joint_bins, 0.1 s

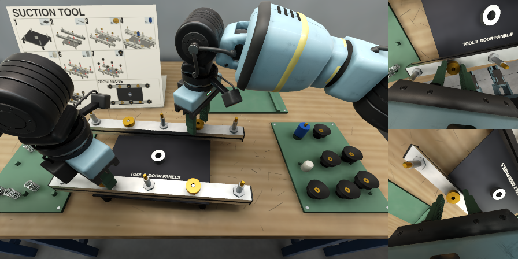R joints 120 13 -85 88 -88 95 -160, 505 -10 945, 0 0 -100, -82 57 1, 44. L joints 122 50 -86 135 96 -93 57, 358 181 945, 1 0 -100, -49 -87 0, 29. Torso joints 384. Base. Head 0 50. Camera 200 0 1282, 65 0 -76, 0 -100 0

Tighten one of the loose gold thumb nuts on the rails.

128 128 128 129 127 128 128 9 128 128 128 128 128 128 128 0 128 128 128 128 128 128
